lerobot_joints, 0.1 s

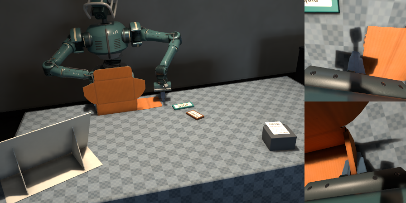R joints 66 36 -90 106 39 -74 79, 500 -124 26, 48 -1 -88, -2 -100 0, 10. L joints 88 51 -115 89 -90 64 -151, 479 306 12, 0 0 -100, -16 -99 0, 0. Torso joints 341. Base. Camera 2188 -45 853, -89 14 -44, 19 98 -6
{"right_j1.pos": 66.2, "right_j2.pos": 36.2, "right_j3.pos": -90.3, "right_j4.pos": 105.6, "right_j5.pos": 39.3, "right_j6.pos": -74.4, "right_j7.pos": 78.6, "right_grip.pos": 9, "left_j1.pos": 88.3, "left_j2.pos": 51.0, "left_j3.pos": -114.6, "left_j4.pos": 89.2, "left_j5.pos": -90.4, "left_j6.pos": 64.4, "left_j7.pos": -150.6, "left_grip.pos": 0, "t1.pos": 340.5, "forward.pos": 0.0, "left.pos": 0.0, "turn_left.pos": 0.0}

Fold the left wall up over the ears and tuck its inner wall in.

{"right_j1.pos": 64.6, "right_j2.pos": 35.5, "right_j3.pos": -91.2, "right_j4.pos": 103.1, "right_j5.pos": 37.0, "right_j6.pos": -71.5, "right_j7.pos": 78.9, "right_grip.pos": 8, "left_j1.pos": 88.1, "left_j2.pos": 50.5, "left_j3.pos": -114.6, "left_j4.pos": 88.4, "left_j5.pos": -90.2, "left_j6.pos": 64.3, "left_j7.pos": -150.9, "left_grip.pos": 0, "t1.pos": 339.2, "forward.pos": 0.0, "left.pos": 0.0, "turn_left.pos": 0.0}
